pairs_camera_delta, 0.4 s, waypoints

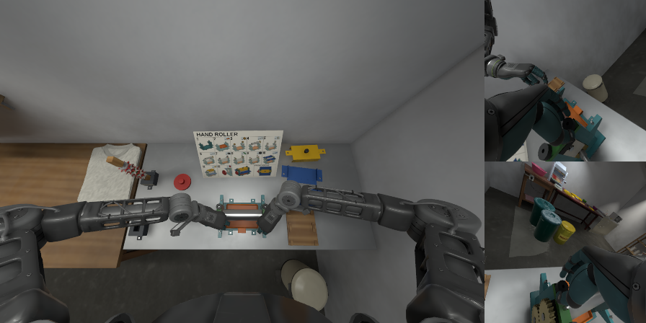R 105 264 698, -1 36 93, -63 72 -29, 27, tips 15 26 124, 24 67 125, 7 68 125, -10 40 66. L -105 262 701, 0 36 93, -96 -26 10, 27, tips 15 -26 125, 24 -67 125, 6 -68 126, -10 -40 66. Base. Head 0 69. Camera 1722, 0 -36 -93

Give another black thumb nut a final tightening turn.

R: position x=-1 y=+1 z=+0 rotation rx=+0.0 ry=-16.4 rz=-42.7 grip=+1 thumb thumb_x=+0 thumb_y=+0 thumb_z=+0 index index_x=+0 index_y=-1 index_z=+0 middle middle_x=+0 middle_y=+0 middle_z=+0 ring ring_x=+0 ring_y=+0 ring_z=-1 | L: position x=+1 y=+0 z=+0 rotation rx=+0.0 ry=-13.1 rz=-34.4 grip=-1 thumb thumb_x=+0 thumb_y=+1 thumb_z=+0 index index_x=+0 index_y=+0 index_z=+0 middle middle_x=+0 middle_y=+0 middle_z=+0 ring ring_x=+0 ring_y=+0 ring_z=+0 | base forward=+0 left=+0 turn_left=+0.0
